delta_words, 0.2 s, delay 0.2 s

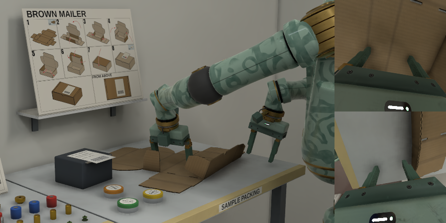R 297 449 1647, -21 97 12, -85 -24 47, 64. L 21 463 1601, 13 96 23, 88 0 -48, 103. Base. Camera 1280, 0 19 98, 100 -1 0

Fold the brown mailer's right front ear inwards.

R left 17 up 1 away 16 tipright 1 open 4 L right 1 down 9 near 1 tipaway 0 open 1 B500500500
